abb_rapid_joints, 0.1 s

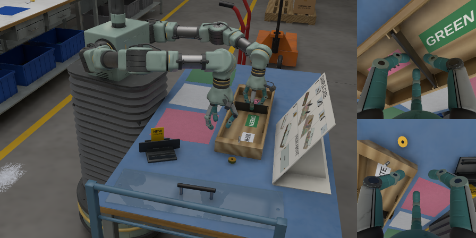R joints 109 27 -109 60 -105 108 -13, 625 -242 136, 0 0 -100, -99 -15 0, 54, tips 0 -35 147, 30 18 147, -31 17 147. L joints 97 14 -106 50 -105 101 -80, 645 138 43, -3 -3 -100, 13 -99 2, 32, tips 0 24 146, 21 -12 146, -20 -12 146. Torso joints 265. Base. Camera 1043 -1383 831, -40 78 -49, 89 46 1
T_ROB_R: MoveAbsJ [108.7,26.9,-109.4,60.0,-105.2,108.2,-12.9], vmax, fine, tool0;
T_ROB_R: g_MoveTo 54.3;
T_ROB_R: Set_thumb [0.0,-34.9,146.9];
T_ROB_R: Set_index [30.5,17.6,146.6];
T_ROB_R: Set_middle [-30.7,17.5,146.6];
T_ROB_L: MoveAbsJ [96.8,13.8,-105.6,49.6,-105.2,101.3,-79.9], vmax, fine, tool0;
T_ROB_L: g_MoveTo 32.0;
T_ROB_L: Set_thumb [0.0,24.4,146.0];
T_ROB_L: Set_index [20.7,-12.1,146.3];
T_ROB_L: Set_middle [-20.4,-12.0,146.2];
Set_torso [265.4];
Set_base [0.0,0.0,0.0];

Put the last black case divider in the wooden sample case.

T_ROB_R: MoveAbsJ [109.1,33.9,-107.0,71.3,-106.0,105.9,0.7], vmax, fine, tool0;
T_ROB_R: g_MoveTo 32.7;
T_ROB_R: Set_thumb [0.0,-24.5,146.9];
T_ROB_R: Set_index [22.0,12.7,146.6];
T_ROB_R: Set_middle [-21.8,12.5,146.6];
T_ROB_L: MoveAbsJ [97.6,13.8,-105.7,49.3,-105.0,102.1,-80.4], vmax, fine, tool0;
T_ROB_L: g_MoveTo 32.9;
T_ROB_L: Set_thumb [0.0,25.0,146.5];
T_ROB_L: Set_index [21.0,-12.5,146.3];
T_ROB_L: Set_middle [-21.1,-12.4,146.2];
